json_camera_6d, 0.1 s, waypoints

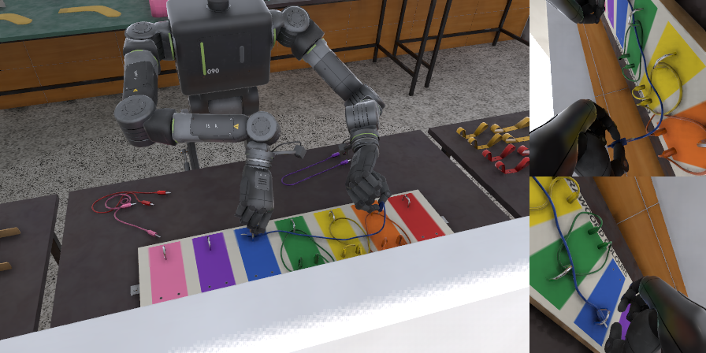R -37 112 933, -39 77 51, 26 62 -74, 8, tips 17 30 105, 18 63 106, 7 43 71, -10 41 63, -21 40 57. L 255 70 888, 56 80 -19, 76 -42 49, 1, tips 18 -34 106, 19 -55 108, 6 -45 63, -10 -43 56, -22 -42 51. Base. Camera 748, -1 -76 -65
{"right": {"position": [-0.037, 0.112, 0.933], "rotation": [0.883, 0.153, 0.443, 0.264, 0.620, -0.739], "gripper": 0.008, "thumb": [0.017, 0.030, 0.105], "index": [0.018, 0.063, 0.106], "middle": [0.007, 0.043, 0.071], "ring": [-0.010, 0.041, 0.063], "little": [-0.021, 0.040, 0.057]}, "left": {"position": [0.255, 0.070, 0.888], "rotation": [-0.311, 0.416, 0.855, 0.764, -0.425, 0.485], "gripper": 0.001, "thumb": [0.018, -0.034, 0.106], "index": [0.019, -0.055, 0.108], "middle": [0.006, -0.045, 0.063], "ring": [-0.010, -0.043, 0.056], "little": [-0.022, -0.042, 0.051]}, "base": [0.000, 0.000, 0.000]}

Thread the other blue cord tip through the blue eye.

{"right": {"position": [-0.042, 0.112, 0.932], "rotation": [0.918, 0.074, 0.390, 0.263, 0.622, -0.737], "gripper": 0.010, "thumb": [0.017, 0.028, 0.106], "index": [0.017, 0.066, 0.108], "middle": [0.007, 0.043, 0.074], "ring": [-0.010, 0.040, 0.066], "little": [-0.021, 0.039, 0.059]}, "left": {"position": [0.243, 0.073, 0.888], "rotation": [-0.311, 0.412, 0.857, 0.765, -0.426, 0.482], "gripper": 0.001, "thumb": [0.019, -0.041, 0.104], "index": [0.019, -0.049, 0.104], "middle": [0.006, -0.045, 0.063], "ring": [-0.010, -0.043, 0.056], "little": [-0.021, -0.042, 0.051]}, "base": [0.000, 0.000, 0.000]}
